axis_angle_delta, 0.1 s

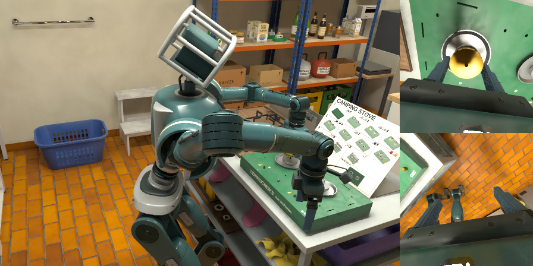R 389 -304 1036, 0 0 -100, 0 -100 0, 110. L 444 211 944, 1 0 -100, 45 -89 0, 67. Base. Camera 144 -1110 1662, -6 89 -45, 100 9 4

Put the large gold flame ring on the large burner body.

right position: 0.0 0.0 0.0
left position: 0.0 0.0 -1.2; gripper: 5.7
base: 0.0 0.0 0.0
